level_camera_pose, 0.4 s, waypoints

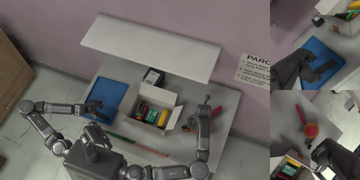R 136 1657 729, -67 67 31, 61 74 -27, 0, tips 15 41 124, 21 51 126, 4 50 125, -12 51 122, -28 53 110. L -455 1776 873, 0 100 0, -54 0 -84, 52, tips 15 -13 125, 21 -80 125, 4 -80 125, -12 -80 122, -28 -83 109. Base. Camera 1856, -10 86 50, 99 11 0
R534914432433567531561574473000t500500500i500500500m500500500r500500500l500500500 L386944468500600500446500416052t500500500i500500500m500500500r500500500l500500500 B500500500

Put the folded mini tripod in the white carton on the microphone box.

Rt501504499i500497499m500499500 L386954468500600500447500415040t500493500i500507500m500507500r500507500l500507500
